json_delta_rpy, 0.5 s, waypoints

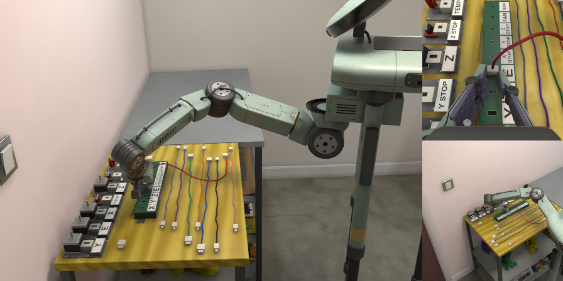R 765 222 55, 19 -62 -76, -95 -30 0, 19. Base. Camera 151 1279 754, 31 -85 -42, -95 -32 -5

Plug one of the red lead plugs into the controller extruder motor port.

{"arm": {"position": {"x": 1.1, "y": -1.7, "z": -14.2}, "rotation": {"roll": 5.3, "pitch": 1.9, "yaw": 0.2}, "grip": 0.00}, "base": {"forward": -0.2, "left": 0.1, "turn_left": 0.0}}
